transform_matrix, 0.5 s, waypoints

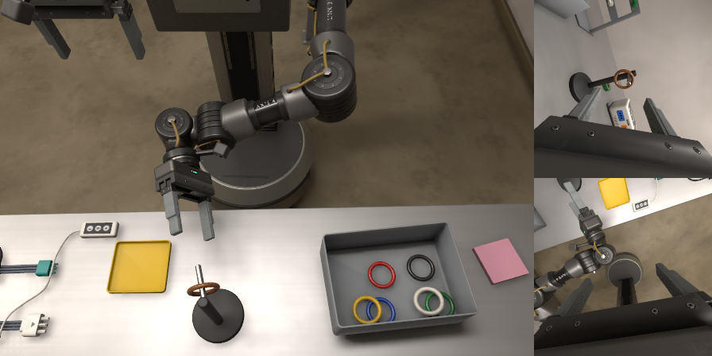R 518 -98 382, 0 0 -100, 0 -100 0, 110. L 716 26 149, 95 28 -11, 23 -46 86, 76. Camera 972 208 799, -49 -8 -87, -6 100 -5
right matrix: 1.000 -0.001 -0.001 0.518 -0.001 -1.000 0.000 -0.098 -0.001 0.000 -1.000 0.382; gripper: 0.110
left matrix: -0.190 0.230 0.954 0.716 0.844 -0.458 0.278 0.026 0.501 0.859 -0.107 0.149; gripper: 0.076

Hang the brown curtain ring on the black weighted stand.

done
